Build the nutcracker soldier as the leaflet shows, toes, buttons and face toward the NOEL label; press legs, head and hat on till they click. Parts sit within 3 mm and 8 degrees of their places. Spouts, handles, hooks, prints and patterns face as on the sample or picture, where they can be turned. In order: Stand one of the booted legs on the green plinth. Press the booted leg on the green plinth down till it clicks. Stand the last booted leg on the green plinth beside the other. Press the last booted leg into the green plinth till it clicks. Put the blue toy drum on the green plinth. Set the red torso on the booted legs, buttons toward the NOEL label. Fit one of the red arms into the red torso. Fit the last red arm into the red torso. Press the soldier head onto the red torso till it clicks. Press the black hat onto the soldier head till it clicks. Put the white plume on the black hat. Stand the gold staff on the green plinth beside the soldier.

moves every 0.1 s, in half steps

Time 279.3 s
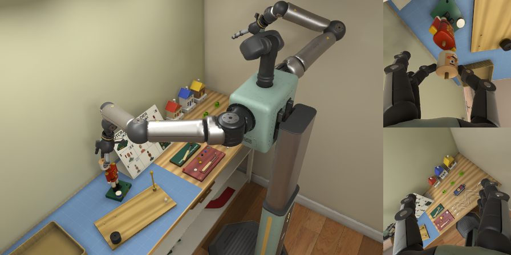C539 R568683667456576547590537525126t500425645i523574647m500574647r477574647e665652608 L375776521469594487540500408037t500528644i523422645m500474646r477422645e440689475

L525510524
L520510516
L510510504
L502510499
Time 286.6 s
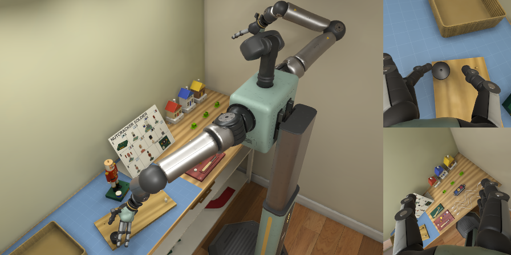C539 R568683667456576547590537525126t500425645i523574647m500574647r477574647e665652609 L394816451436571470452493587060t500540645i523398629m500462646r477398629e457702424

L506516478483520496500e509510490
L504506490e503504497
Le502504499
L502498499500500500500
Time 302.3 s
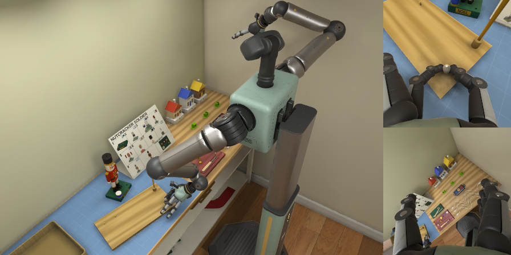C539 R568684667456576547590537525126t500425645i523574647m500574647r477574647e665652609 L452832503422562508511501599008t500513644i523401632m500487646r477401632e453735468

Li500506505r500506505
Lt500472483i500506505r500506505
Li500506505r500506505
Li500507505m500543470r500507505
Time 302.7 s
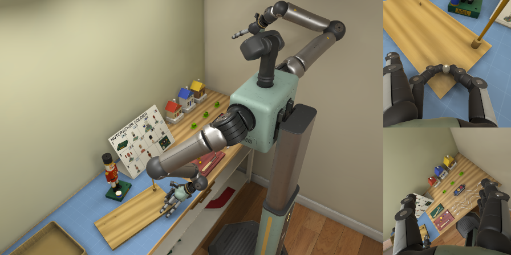C539 R568684667456576547590537525126t500425645i523574647m500574647r477574647e665652609 L452832503422562508511501599008t500512644i523407638m500486646r477407637e453735468

L501496497
L501482497
L499464498t500473484i500502501r500502501
L486444502499500498500
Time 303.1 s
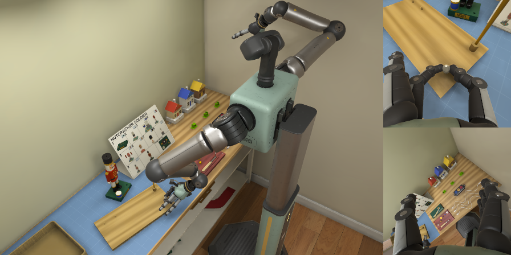C539 R568684667456576547590537525126t500425645i523574647m500574647r477574647e665652609 L452827503422562507511502599008t500512644i523412640m500486646r477412641e453734463

L469428509i500502501r500503501
L456414514i500504502r500504502
L449408517r500505502
L447408518500500500500i500504502r500505503
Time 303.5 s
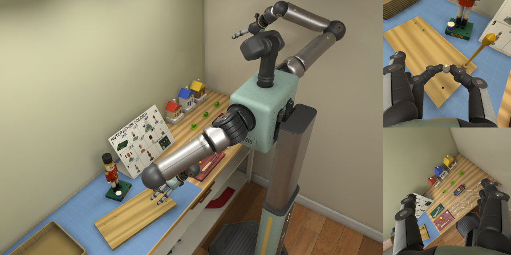C539 R568684667456576547590537525126t500425645i523574647m500574647r477574647e665652609 L441808507422562507510502599008t500512644i523416642m500486646r477417643e452726448

L449410517499500498500i500504502r500505502
L456422514e524478427
L464432513i500503501r500503501e526484437
L469438515501502502500e533500445
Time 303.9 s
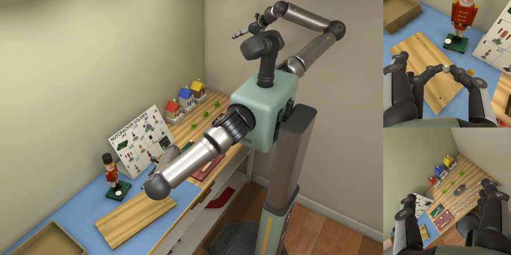C539 R568683667456576547590537525126t500425645i523574647m500574647r477574647e665652609 L432793509423563506510503600008t500512644i523420644m500486646r477421645e458721432

L471444514i500503501
L473446513
L473446513501502502500
L474448511
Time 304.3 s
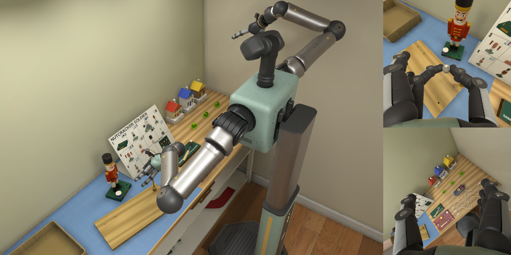C539 R568683667456576547590537525126t500425645i523574647m500574647r477574647e665652609 L426783512423564506510503599008t500512644i523422645m500486646r477422645e469728422

L470448510499502503500e558562493
L466450512e563578515
L464450513e566600549
L463452509500500500500e566616587
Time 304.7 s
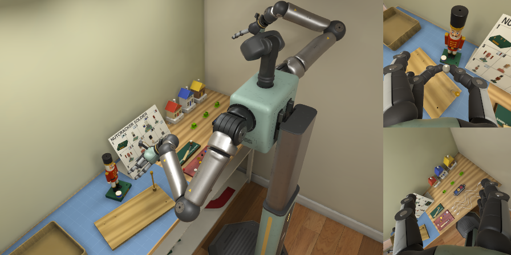C539 R568683667456576547590537525126t500425645i523574647m500574647r477574647e665652609 L419773515423564506511503599008t500512644i523422645m500486646r477422645e484748426

L450454510e551608628
L437454515498500501500e517582655
L424460521497500499500e477536637
L411468526e435486579
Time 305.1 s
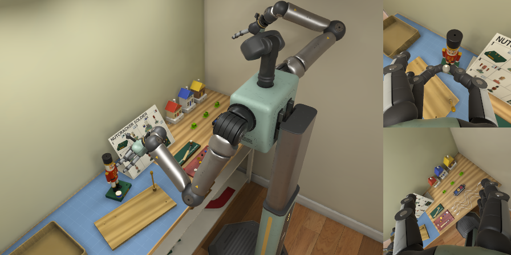C539 R568684667456576547590537524126t500425645i523574647m500574647r477574647e665652609 L404764519424564506511504599008t500512644i523422645m500486646r477422645e489765455

L401476528497498499500e407448526
L400480524e393422497
L405482522499500498500e394404483
L416484517e407400480
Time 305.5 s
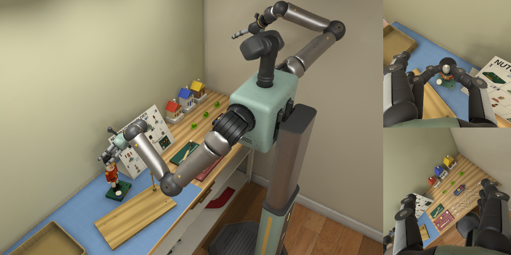C539 R567683667456576547590537525126t500425645i523574647m500574647r477574647e665652609 L382760526424565504511506599008t500512644i523422645m500486646r477422645e467750458

L436488513500500500500e432414483
L457492507e456436488
L476494504500500500500e474460494
hold
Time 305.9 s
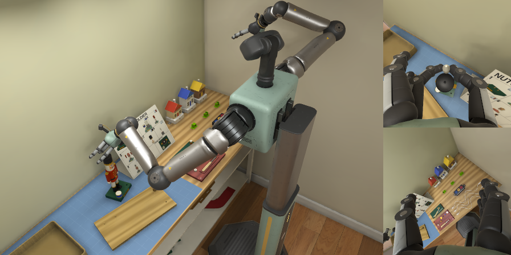C539 R568683667456576547590537525126t500425645i523574647m500574647r477574647e665652609 L374758528424565503510507599008t500512644i523422645m500486646r477422645e456737456

hold
hold
hold
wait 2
L502500499
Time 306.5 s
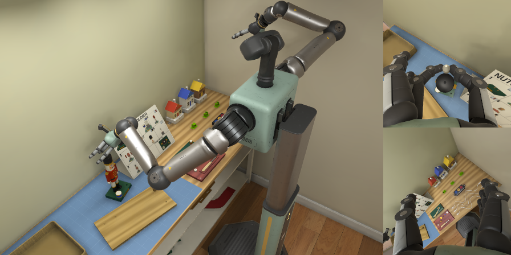C539 R568684667456576547590537525126t500425645i523574647m500574647r477574647e665652609 L374759528424565504511506599008t500512644i523422645m500486646r477422645e456736455

hold
hold
hold
L517502495e500498496
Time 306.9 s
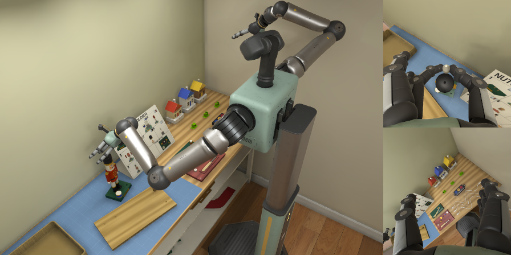C539 R568684667456576547590537525126t500425645i523574647m500574647r477574647e665652609 L374759528425565504511506599008t500512644i523422645m500486646r477422645e456736455

L533508491e502500490
L533512491e505504491
L523510493t500473485m500543469
L511510495
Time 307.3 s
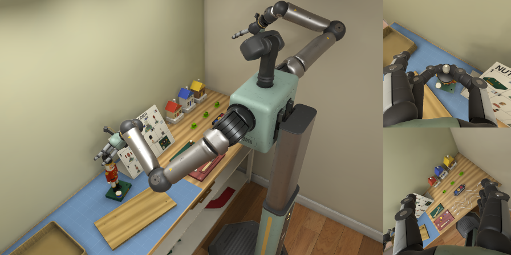C539 R568683667456576547590537525126t500425645i523574647m500574647r477574647e665652609 L380761527424565504511506599008t500512644i523422645m500486646r477422645e457737453

L503512497
L501510497
L501508497
L502506499
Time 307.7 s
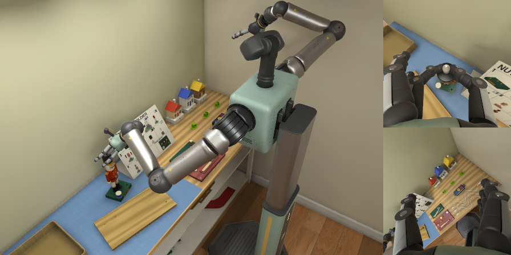C539 R568684667456576547590537524126t500425645i523574647m500574647r477574647e665652609 L380763526424565504511506599008t500512644i523422645m500487646r477422645e457736451

hold
hold
L501502497
hold
L501506497
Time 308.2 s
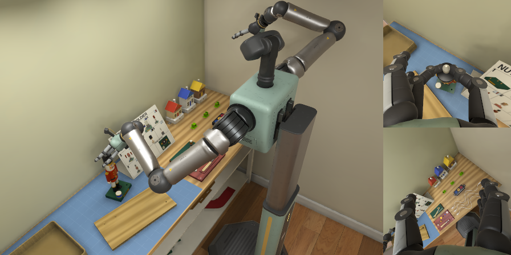C539 R568684667456576547590537525126t500425645i523574647m500574647r477574647e665652609 L380763527424565504511506599008t500512644i523422645m500487646r477422645e457736451

L501510497
L503510497
hold
hold
